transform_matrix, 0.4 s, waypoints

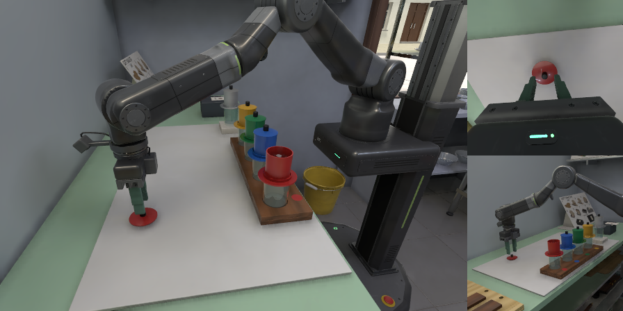R 743 235 56, 0 0 -100, 0 -100 0, 37. Base. Camera 620 716 409, -15 -87 -46, -99 16 1
matrix: 1.000 0.005 -0.003 0.743 0.005 -1.000 -0.003 0.235 -0.003 0.003 -1.000 0.056; gripper: 0.037
base: 0.000 0.000 0.000

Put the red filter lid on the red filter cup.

matrix: 1.000 0.005 -0.002 0.743 0.005 -1.000 -0.002 0.235 -0.002 0.002 -1.000 0.035
